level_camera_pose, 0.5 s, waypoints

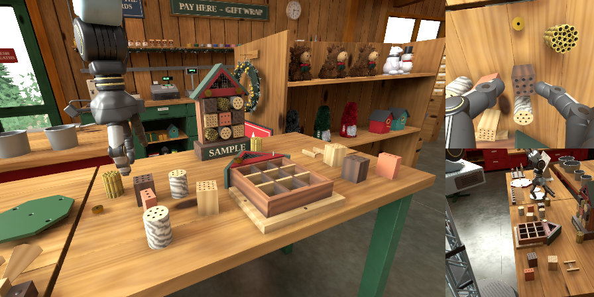R -256 194 489, 1 100 0, -24 1 97, 46, tips 0 -36 176, 30 124 157, 0 33 178, -30 122 160. Base. Camera 325, -2 33 94, 100 5 0
R436548372501600500476501597046t500500500i500500500m500500500r500500500 B500500500

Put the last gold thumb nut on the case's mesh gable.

R414551364500600500428500569046i500499500r500503497
